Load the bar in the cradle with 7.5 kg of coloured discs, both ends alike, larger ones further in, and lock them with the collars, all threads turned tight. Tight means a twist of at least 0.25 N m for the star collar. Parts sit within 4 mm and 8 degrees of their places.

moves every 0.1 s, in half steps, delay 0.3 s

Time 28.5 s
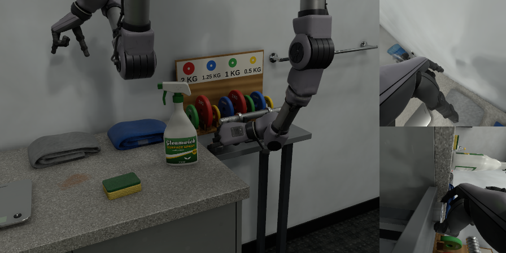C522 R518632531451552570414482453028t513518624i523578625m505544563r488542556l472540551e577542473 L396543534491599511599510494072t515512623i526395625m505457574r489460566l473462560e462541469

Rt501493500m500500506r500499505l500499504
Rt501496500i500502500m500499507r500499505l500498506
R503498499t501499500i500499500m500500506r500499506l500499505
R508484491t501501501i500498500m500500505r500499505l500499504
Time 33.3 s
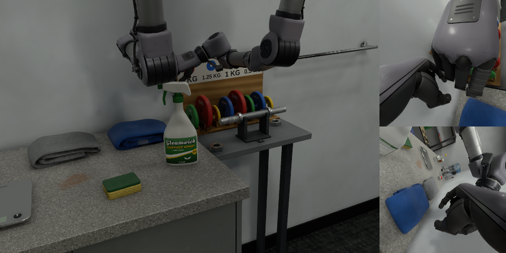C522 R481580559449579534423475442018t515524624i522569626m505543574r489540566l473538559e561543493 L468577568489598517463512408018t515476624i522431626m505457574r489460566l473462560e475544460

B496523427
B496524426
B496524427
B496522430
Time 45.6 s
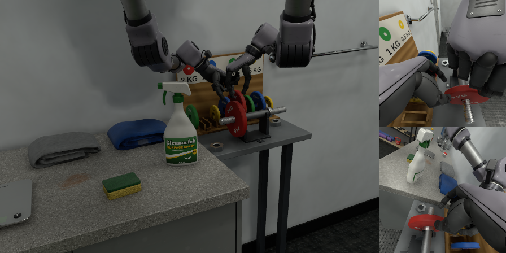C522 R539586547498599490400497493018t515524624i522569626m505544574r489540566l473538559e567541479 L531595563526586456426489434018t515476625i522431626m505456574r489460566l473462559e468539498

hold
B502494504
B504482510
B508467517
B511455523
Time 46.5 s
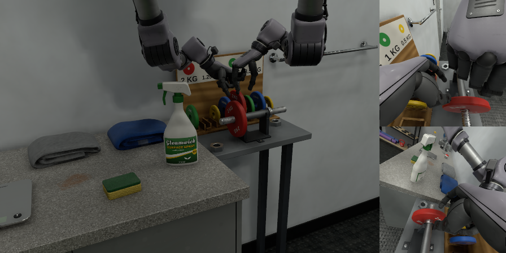C522 R547584549498599490401497488018t515524624i522569626m505544574r489540566l473538559e578541483 L538593565528586457428489431018t515477625i522431626m505456574r489460566l473462559e478539497

B514447528
B512455524
B508467517
B504480511
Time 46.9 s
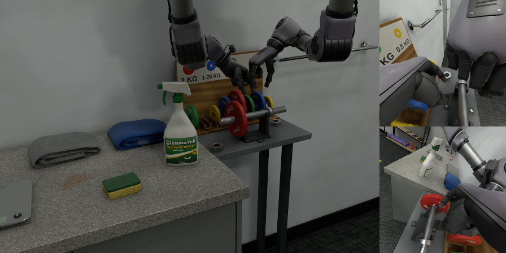C522 R564584556499599490402497479018t515524624i522569626m505544574r489540566l473538559e600541493 L553593571532586460435489425018t515477625i522431626m505456574r489460566l473462559e500539497

hold
hold
hold
hold
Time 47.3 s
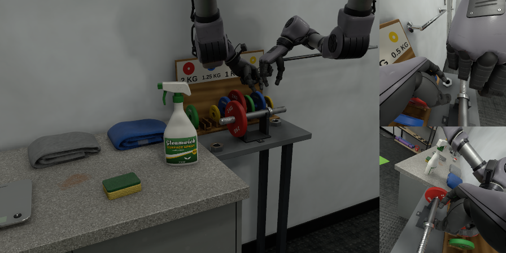C522 R574584561500599490404497474018t515524624i522569626m505544574r489540566l473538559e613541500 L563593575534586461439489421018t515477625i522431626m505456574r489460566l473462559e513539499

hold
hold
R493502508505502503500 L495498509505502503500
R485506517512504507500 L489496519512504507500
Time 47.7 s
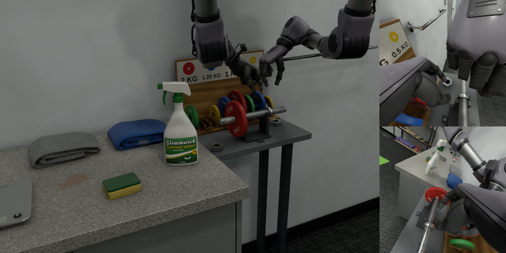C522 R573584560500599490404497474018t515524624i522569626m505544574r489540566l473538559e613541499 L562593575534586461439488421018t515477625i522431626m505456574r489460566l473462559e513539499

R479510524522506511500 L481494528520506509500
R477512528529508515500 L479492532525506513500
R478514526530508516500 L482492531527508514500
R480514526530508516500 L485492529527508514500
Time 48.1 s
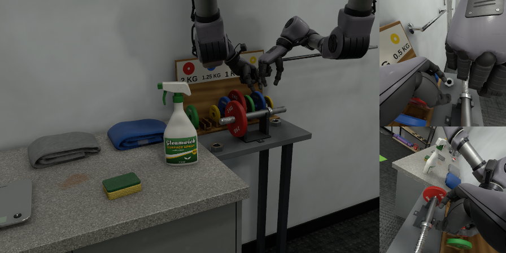C522 R571584562497600494403495475018t515524624i522569626m505544574r489540566l473538559e613541499 L561593577531588464438490422018t515477625i522431626m505456574r489460566l473462559e513539499

R481512524530508516500 L487492525527508514500
R479512524532508517500 L486494524529508515500
R475516530532508517500 L483496529529508515500
R469518537532508517500 L477496535528508516500
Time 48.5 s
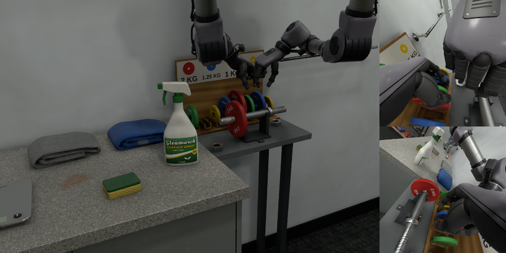C522 R566587569487598514403490479018t515524624i522569626m505544574r489540566l473538559e613542494 L557591584521596480435499424018t515477625i522431626m505456574r489460566l473462559e513539499

R465518544530508516500 L470500543526508515500
R457522549530510516500 L465504547527508514500
R454524550532510517500 L462508545527508514500
R460522544530508516500 L469510537527508514500
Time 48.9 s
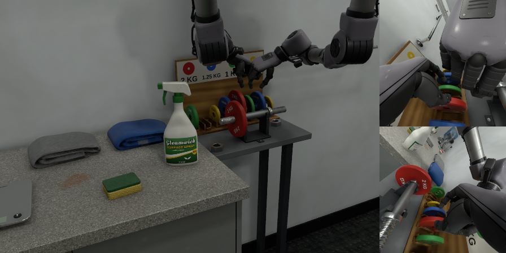C522 R561590576477590537403483481018t515524624i522569626m505544574r489540566l473538559e611543490 L552591591510599499430506429018t515477625i522431626m505456574r489460566l473462559e513539498

R472518532525506513500 L478508526523506512500
R482512519518504508500 L489504514515504509500
R493508508511504504500 L497502505509502505500
hold
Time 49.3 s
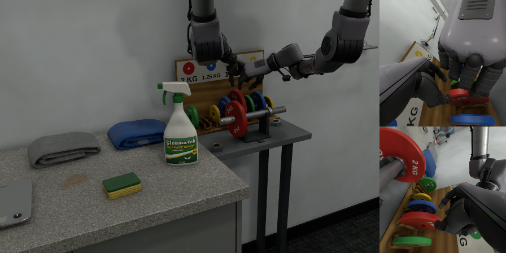C522 R552594587470577556405475483018t515524624i522569626m505544574r489540566l473538559e605542492 L545592601501598518425512435018t515477625i522431626m505456574r489460566l473462559e510538501

hold
hold
hold
hold
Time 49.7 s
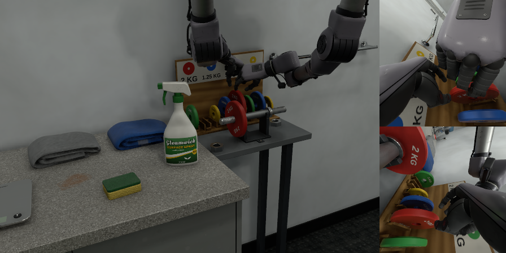C522 R550596590468570564405473483018t515524624i522569626m505544574r489540566l473538559e603542493 L543592603497597525423514437018t515477625i522431626m505456574r489460566l473462559e509538500

R498500499
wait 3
R500510500 L500510500
R500520500 L498522499
R500532500 L498534499
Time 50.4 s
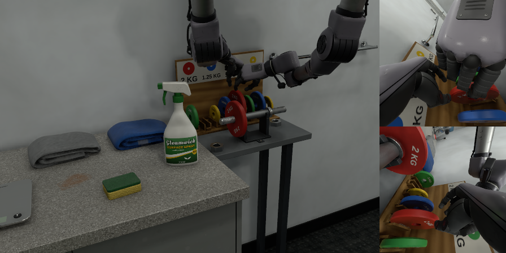C522 R549596589469570564405473483018t515524624i522569626m505544574r489540566l473538559e602542493 L543592603497597525423514437018t515477625i522431626m505456574r489460566l473462559e510539500

R500540500t500502500i500498500 L500540500t500497500i500502500
R500542500t501503499i500497499 L500540500t501496499i500503499
R500538500t501512497i499489497m500500498r500500498l500500499 L500538500t501489498i499510498m500500498r500499498l500500499
R500526500t500501500i500499500m500499500r500500501l500500501 L500528500t500499500i500501500m500500501r500499500l500500501
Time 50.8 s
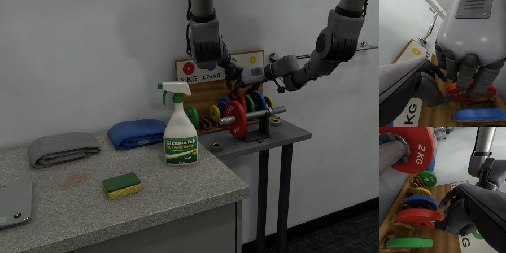C522 R549602589468570564405473483018t515524624i522569626m505544574r489540566l473538559e602541496 L543599603497597525423514437017t515476625i522431626m505456574r489460566l473462559e509538502

R500516500t500507499i499493499m500500499r500500499l500500499 L500518500t500494499i500505499m500500499r500500499l500500499
R500508500t501508498i500492498m500500497r500500497l500500497 Lt499505501i500496501m500500501r500501501l500500501
R500504500t500497501i500503501m500500501r500500501l500500501
Rt500494502i501506502r500500502l500500502 Lm500500501r500500501
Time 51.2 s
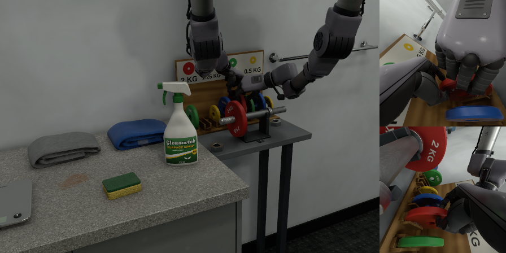C522 R549607589468570564405473483009t515529623i522564625m505543574r489540566l473538559e602540499 L543604603497597525423514437009t515470624i522436625m505456574r489459565l473462559e509537503

Rt500493502i501507502 Lt500502500
Rt500500501i500500501 Lt501497500i500501500
Rt500506500i499494500 Lt501494500i500504500
Rt500508499i499492499 Lt500495500
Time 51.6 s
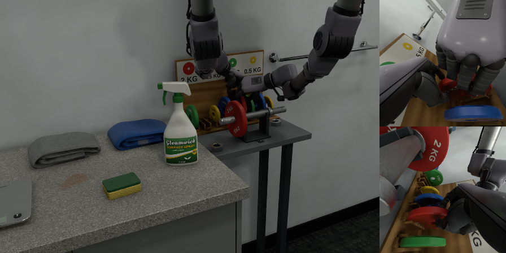C522 R549608589469570564405473483013t515527624i522566626m505543574r489540566l473538559e602540499 L543605603497597525423514437014t514474624i522433625m505456574r489460566l473462560e509537504

Rt500507499i499492499 Lt500495500i500505500
Rt500501499i500497499 Lt500496500i500505500
Rt502518494i499481493m500500498r500500498l500500499 Lt500500499i500501500
Rt504534485i497467482m500500497r500500497l500500497 Lt502483494i499516493m500500499r500500499l500500498
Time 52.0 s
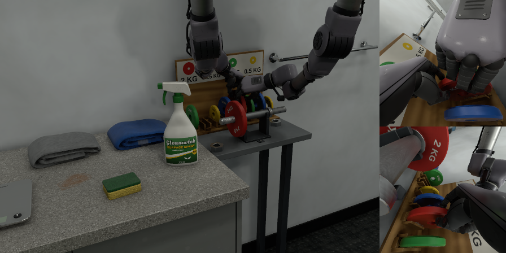C522 R549608589469570564405473483007t515531625i522562626m505543574r489540566l473538560e602540500 L543605603497597525423514437008t515469624i522437626m505456574r489460566l473462560e509537503

Rt507544475i497458471m500500497 Lt504467485i497532483m500500497r500500497
Rm500500497r500500497 Lt506458476i496541473l500500497
R500500500i497458472m500500497r500500497l500500498 L500502500i497540474m500500497r500500497
R500502500m500500497l500500498 L501504503t508459477m500500497r500500497l500500498
R499504502500498500500t509540477i497457471m500500497r500500497l500500498 L501504503m500500497l500500498
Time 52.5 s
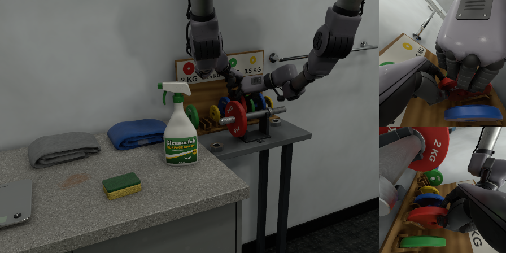C522 R549609589469570564405473483003t513534624i522560625m505543572r489540564l473538557e602540500 L543605603497597525423514437004t514466624i522439625m505456573r489460565l473462558e509537504

R500506500m500500497l500500498 L500506500m500500497r500500497l500500498
R499506497m500500497r500501497l500501498
Lm500500497r500499497l500499498
R499502497m500500497r500501498l500501498 L500502500
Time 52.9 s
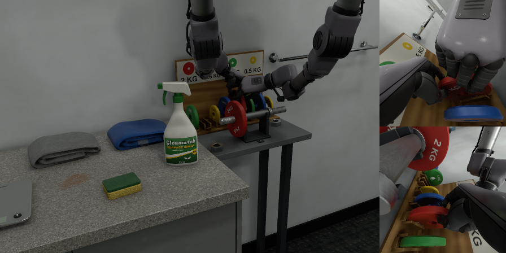C522 R549609590468570564405472483002t513536623i522561625m505543568r489540560l473538555e602540500 L543605603497597525423514437002t513465623i522439625m505456569r489460561l473462556e509537504

R499496497 L500498500t510460477m500500497r500499498l500499498
R498490499 L500492500
R498484499m500502499r500501499l500501499 L499486502
R499472502 L501474503i497541473m500499499r500499499l500499498
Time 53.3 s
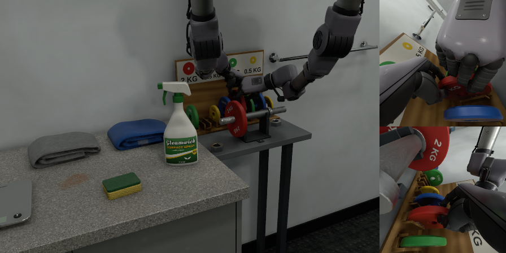C522 R550609590468570564405472483002t513536623i522561625m505543565r488541557l473539553e602540500 L543605603497597525424514437002t513465623i522439625m505456566r488459558l473462554e509537503

R501460503 L501460505
R500452504500500500500 L501448505500500500500
R501446503498498499500 L502444504497498498500
R508436495490494494500 L506440497488496493500
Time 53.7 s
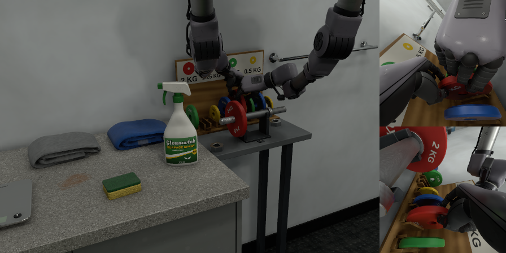C522 R549606589468571563405473483003t513535623i522561625m505545563r488542556l472540551e602541497 L543603602497597525423513437003t513465623i522440625m505456563r488458556l472461551e509538502

R519420488480492491500 L513430489479494488500
R526412487475490487500 L519426488476492486500
R531414491473490486500 L524428491473490486500
R533426499471490485500 L524440498471490485500
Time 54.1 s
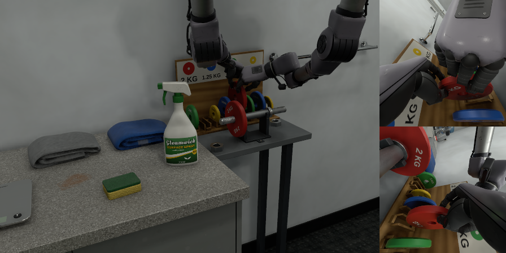C522 R550596588469574560405474482003t514535623i522561625m505545563r488542556l472540551e603542494 L544594601498598521425513436003t513465623i522440625m505455563r488458556l472460551e509538501

R534436506471490485500 L527452505471490485500
R534442513471488485500 L529462510471490485500
R535448516471488485500 L531468511471490485500
R531456514477490488500 L526472511478492487500
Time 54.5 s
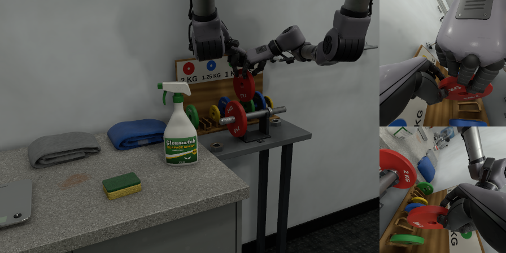C522 R556581585474587543404480481003t513535623i522561626m505545563r488542556l472540551e608542496 L549581598508600502430507429003t513465623i522440625m505455563r488458556l472460551e511537504

R524464510483494493500t510540477i497456470r500501500 L521478508483494490500
R513476505490496497500 L511486504
L503494502497500498500
Lt511460477r500499500l500499500
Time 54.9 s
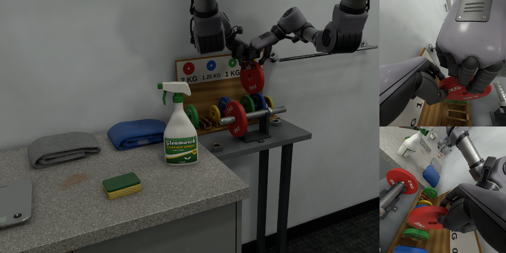C522 R563572587480595523404486477003t513535623i522561626m505545563r488542556l472540551e612537509 L555575599518597485436500423003t513465623i522440625m505455563r488458556l472460551e512533512

hold
B499500499
L500494504500500500500 B493496489
B482489471
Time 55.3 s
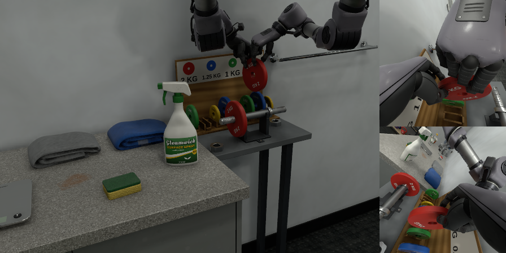C522 R565570587482596519404486476003t514535623i522561626m505545563r488543556l472540551e613536512 L557574599521596481437498422003t513465623i522439625m505455563r488457556l472460551e513532513

B471482454
L508500495 B466478447
B468480452
R499492502 B477486465
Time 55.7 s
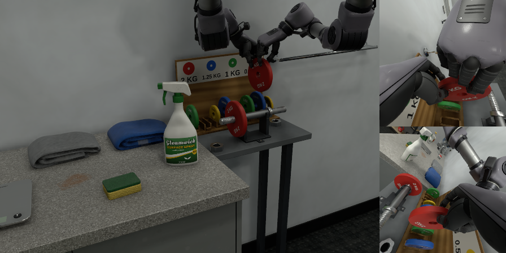C522 R574570582483596520403486481003t514535623i522561626m505545563r488543556l472540551e616536507 L566573595519596480433498426003t513465623i522439625m505455563r488457556l472459551e516532512

B490494485
hold
hold
hold
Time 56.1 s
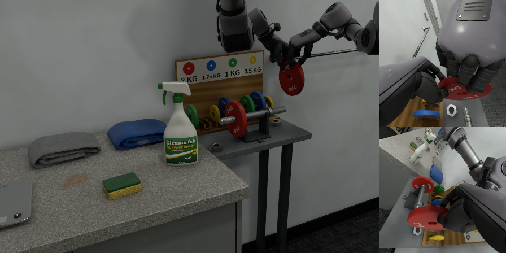C522 R597570567485596522401486493003t514535623i522561625m505545563r488543556l472540551e630536486 L591574580517596477424497435003t514465623i522439625m505455563r488457556l472459551e532532505

hold
hold
Lt511459476
hold
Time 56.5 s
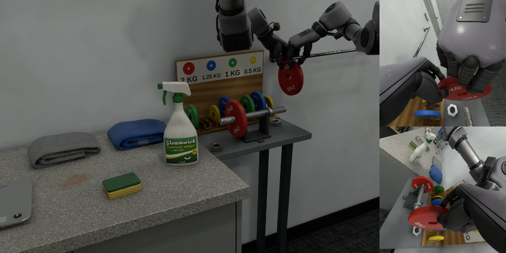C522 R596570568485596522401486493003t514535623i522561626m505545563r488543556l472540551e630536486 L590574581517596477425498434003t513465623i522439625m505455563r488457556l472459551e532532505

hold
R507512504 L506510506
R511534504 L510532506
R514560504 L513560505
R512574503 L511580504
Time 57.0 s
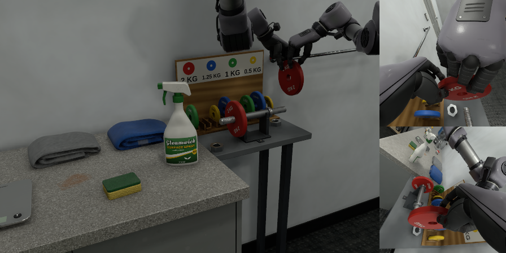C522 R596570568485596522401486493003t514535623i522561626m505545563r488543556l472540551e630536486 L590574581517596477425498434003t514465623i522439625m505455563r488457556l472459551e532532504

R504586500 L503588502
R496584500 L495586501
R490568501 L487570502
R492546502 L490550501
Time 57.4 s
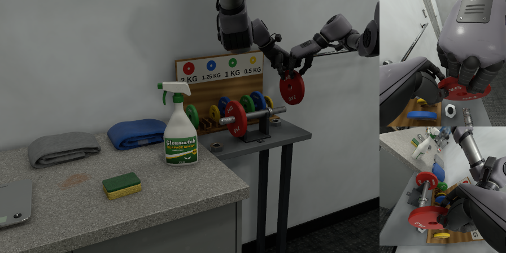C522 R598583568485596522401486493003t514535623i522561626m505545563r488543556l472540551e632536486 L592586582517596477424497435003t514465623i522439625m505455563r488457556l472459551e533531506

R496520502t510540478i497455469 L495522504
L500504504
hold
hold
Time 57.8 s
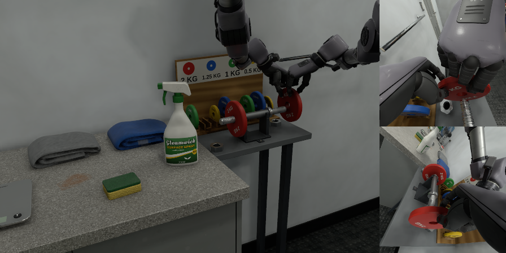C522 R597599568485596522401486493003t514535623i522561626m505545563r488543556l472540551e631535488 L590602581517596477425497434003t514465623i522439625m505455563r488457556l472459551e531528511

Lt512460476i497542472
hold
R499494502 L499496502
R497498498499498502500 L494500499499498502500
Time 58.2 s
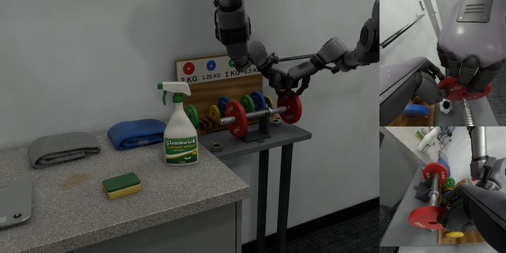C522 R597600568485596522401486493003t514535623i522561626m505545563r488543556l472540551e630535488 L590604581517596477425498434003t514465623i522439625m505455563r488457556l472459551e531528511

R490498494 L489502496
R485498494499498502500 L483500493499498502500
R481496493 L481498493500498500500
R480494495 L481496496
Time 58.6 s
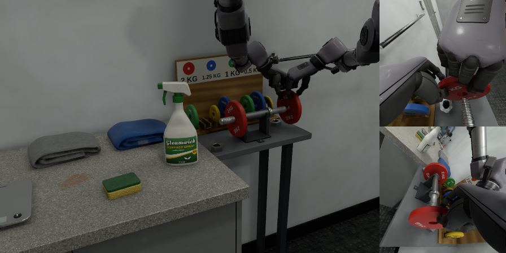C522 R596600568485596522401486492003t514535624i522561625m505545563r488543556l472540551e630535488 L590604581516596477425497434003t515465623i522439625m505455563r488457556l472459551e531528511

R480492495 L481494496
R481492493 L480494495
R473492491 L473494491
R465494489 L465496489
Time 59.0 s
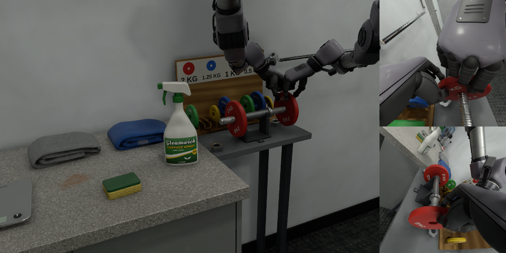C522 R593601566484596521401485491003t514535624i522561625m505545563r488543556l472540551e628536486 L586605579516596477426497433003t514465623i522439625m505455563r488457556l472459551e529531507

R458492484 L459496487
R458494484 L457494486
R463492488 L463494488
R471492490 L470494492
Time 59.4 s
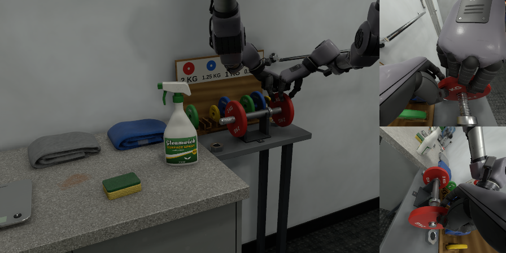C522 R587601563484596521401485492003t514535624i522561625m505545563r488543556l472540551e624537484 L580605576516596477426497433003t514465623i522439625m505455563r488457556l472459551e525534503

R480492495 L480494495
R488494497 L488496497
R491492499 L493496500
hold
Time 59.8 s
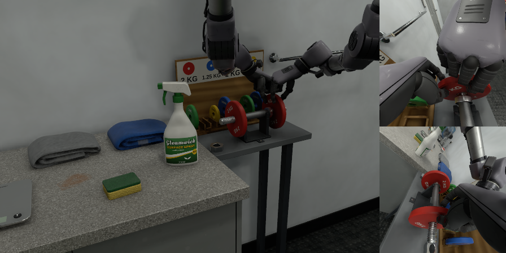C522 R579601560484596521401485492003t514535624i522561625m505545563r488543556l472540551e619538480 L572605573516596477426497433003t514465623i522439625m505455563r488457556l472459551e520537497

hold
hold
R499500502t506522491i498474488 L499502502t506478491i498524489
Rt500501500i500499500 Lt500501500i500501500
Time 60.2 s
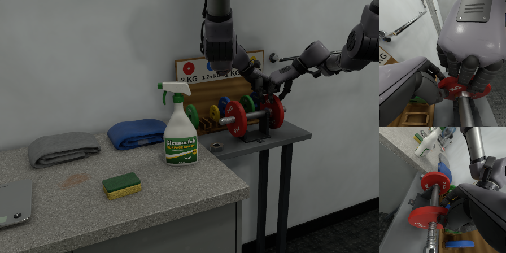C522 R577601559484596521401486492003t514535624i522561625m505545563r488543556l472540551e618539479 L571605572516596477426497433003t514465623i522439625m505455563r488457556l472459551e519538496

Rt500500499i500501500 Li500499500
Rt500500499i500501500 L500498500
Rt500501499i500501499 Lt501499500i500500499
Rt501500500 Lt501500500i500499500
Rt500496500i500505500m500500501 Lt501504500i501495500m500500501
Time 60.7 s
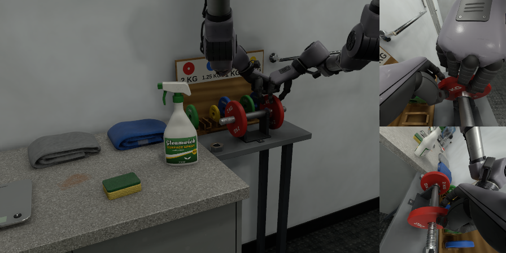C522 R577601560484596522401485491007t514532624i522562626m505545563r488543556l472540551e618538480 L571605572516596477426497433006t514467624i522437626m505455563r488457556l472459551e519538497

Rt501491500i501508500m500499505r500498504l500499504 Lt501509500i501492500m500501505r500502504l500501504
Ri501506500m500499506r500497507 Li501494500m500500506r500503507
R500500500t500496501i500502500m500500506l500499505 Lt500504500i500498500m500500506l500501504
R501490498i500498500m500500506r500499505l500499504 L498492503i500502500m500500506r500501505l500501504
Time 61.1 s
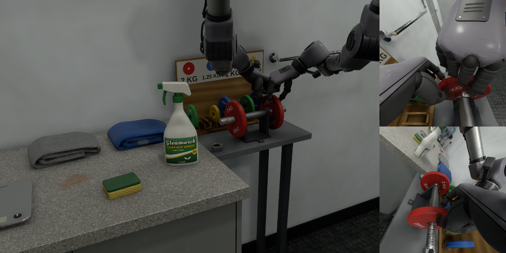C522 R577601560484596521401485492009t514531624i522564625m505545563r488543556l472540551e618539480 L571605572516596477426497433009t514469624i522435625m505455563r488457556l472459551e519538496

R502476497i500498500m500499505r500500504l500499504 L496478511m500501505r500500503l500501504
R501464494 L493466517r500500503l500501503
R502460492t501501500 L492464518l500501502
R503468495t501503500i500499500m500500501 L496468519506504497500t500501500i500499500
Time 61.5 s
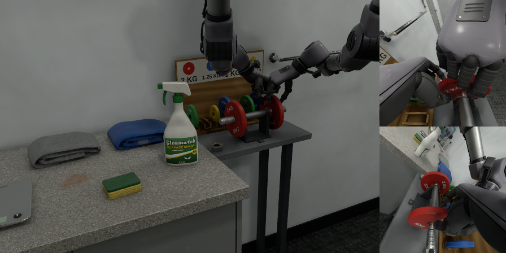C522 R577600559484596521401485491019t515523624i522569625m505545570r489540563l473539557e618539479 L570605573516596477426497433018t515476624i523430625m505456571r489460563l473461556e519538497

R504484500500502500500t501507499i500495499m500500499r500500499l500500499 L505472519518510492500t501494499i500505499m500500499r500500499
R503494506502504501500t500501500i500499500m500500501r500499500l500499500 L510468522535518488500t500500501i500500501m500500501r500501500
R503498506503504499500 L513460529551524484500t501496500i500503500m500499500r500500499
R502496504503504499500i500502501m500500501r500500501l500500501 L510450538563524484500t501488497i499512496m500500498r500500498l500500498
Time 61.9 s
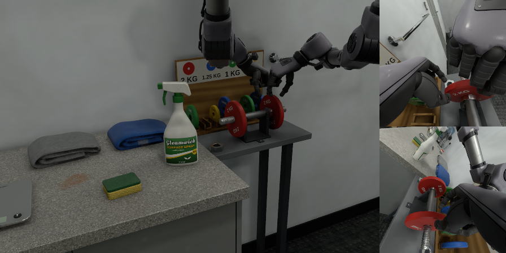C522 R578593558484596521401485492015t515525625i522568625m505543574r489540566l473538559e617540476 L569597577517597480424500435017t515476624i522432625m505457574r489460566l473462559e518537498

R501496505502504501500 L502444543566518486500t500501500i500499500m500500501r500500501l500500501
R503496506502504501500t500499500i500501500 L494438545570512488500m500500501r500500501l500500501
R503496506503504499500 L485438545571504491500
R501496505503504499500 L475438543568498496500
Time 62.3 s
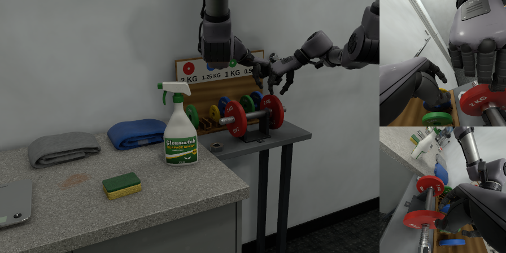C522 R578592559484596523401485494014t515526625i522567626m505543574r489540566l473537559e617540475 L572588585527595514417530454004t516467623i522440623m505456573r489460564l473462558e517539494

R502498504500504500500 L464436541566492499500
R502496504500506500500 L455434541563486503500
R504496505503506499500 L449438535559480502500
R503498506503504499500 L443440529553474501500
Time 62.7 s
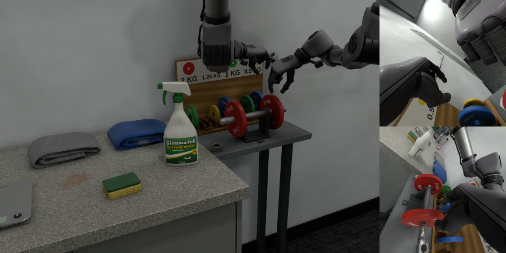C522 R579591561485596525401485497015t515525625i522568625m505543574r489540566l473538560e617540475 L568574596532576556418552477015t515475624i522432625m505456574r489460566l473462560e517541489

R504498509503504499500 L437440523547470500500
R505498512503506499500 L433438519541466497500
R505498512504508500500 L431438510536464491500
R507498516504510500500 L434436501531464479500
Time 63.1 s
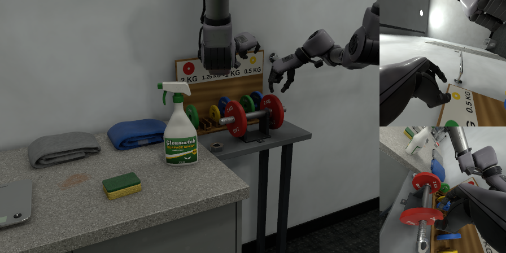C522 R580591562486595527401486500015t515525625i522568625m505543574r489540566l473538560e617540475 L556559604520547586420558487016t515475624i522432626m505456574r489460566l473462560e518542483

R507498516504508500500 L442432491525468466500
R507498516504508500500 L453432481518472455500
R505500515503508499500 L462436473510478443500
R505500515503508499500 L470460468498482445500
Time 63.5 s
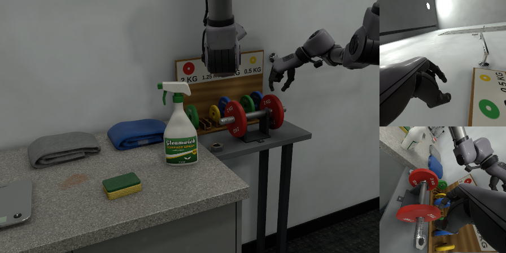C522 R581590565488595530401485506015t515525625i522568625m505543574r489540566l473538560e618540475 L542545606502524597430570484016t515475624i522432626m505456574r489460566l473462560e521543477

R505498515504508500500 L475494467482486457500
R505498515504508500500 L477528468469488474500
R506500513503508499500 L477556472462488494500
R505498515503508499500 L478568478462490510500
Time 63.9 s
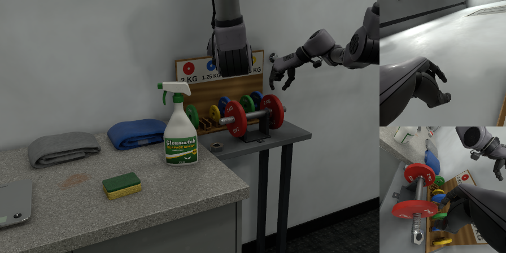C522 R582590568490594533402485511015t515525625i522568625m505543574r489540566l473538560e618540475 L534534601495522597463590478016t515475624i522432626m505456574r489460566l473462560e528543468

R506498513504508500500 L480572479461492519500
R505500512504506500500 L478574478462494521500
R504502509502504501500 L478572478463496523500
R502500508502504501500 L479578473460500525500
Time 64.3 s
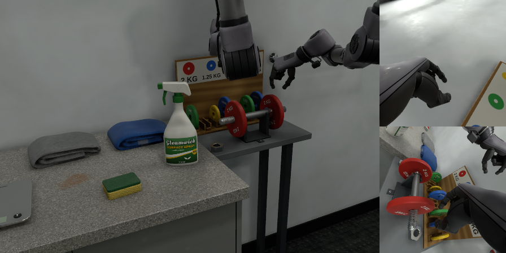C522 R583590571491593535402485516015t515525625i522568625m505543574r489540566l473538560e618540476 L529545595490544589469584455016t515475624i522432626m505456574r489460566l473462560e529543462

R503500506503504499500 L480586467456504527500
R503502506501504498500 L484596460450510529500
R505502508500504500500 L490600457447518531500
R504500509502504501500 L509594457447530527500
